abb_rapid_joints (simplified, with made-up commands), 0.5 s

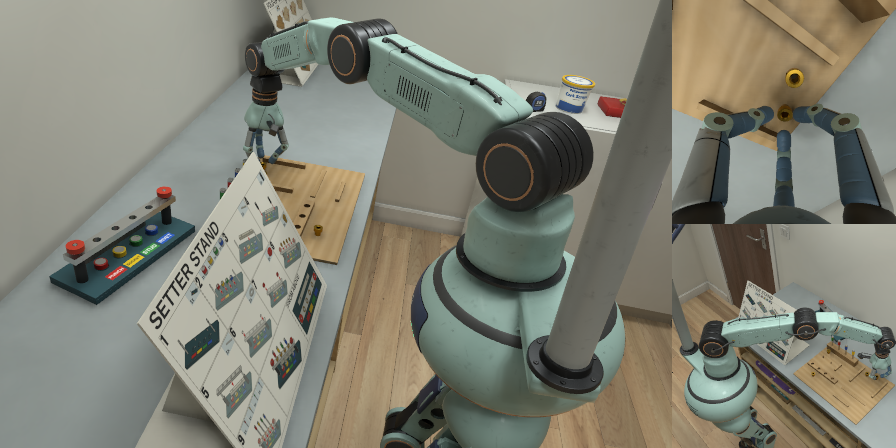R joints 41 74 38 3 65 -44, 516 -465 44, 0 1 -100, 100 2 0, 26, tips 0 -22 145, 18 10 144, -18 10 144. Torso joints 317. Base. Camera 172 728 688, 10 -83 -56, -98 -18 10
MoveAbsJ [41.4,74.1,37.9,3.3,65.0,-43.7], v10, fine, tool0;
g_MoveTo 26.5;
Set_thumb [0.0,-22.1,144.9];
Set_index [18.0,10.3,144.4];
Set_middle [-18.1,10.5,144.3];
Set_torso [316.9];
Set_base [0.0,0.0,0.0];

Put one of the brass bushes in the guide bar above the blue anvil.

MoveAbsJ [41.3,75.7,37.1,3.3,64.4,-43.6], v30, fine, tool0;
g_MoveTo 22.8;
Set_thumb [0.0,-21.9,145.8];
Set_index [17.8,10.1,145.6];
Set_middle [-17.8,10.5,145.4];
Set_base [0.1,0.0,0.0];
